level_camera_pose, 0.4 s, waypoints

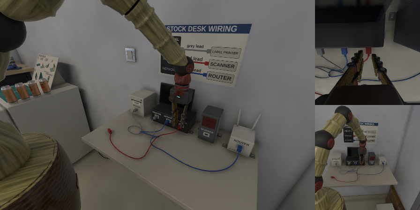R 108 404 580, 0 100 0, 85 0 -53, 25. Base. Camera 483, 0 47 88, 100 -1 0
R527601395500600500585500447025 B500500500

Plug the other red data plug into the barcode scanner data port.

R508595396491599493596507472020
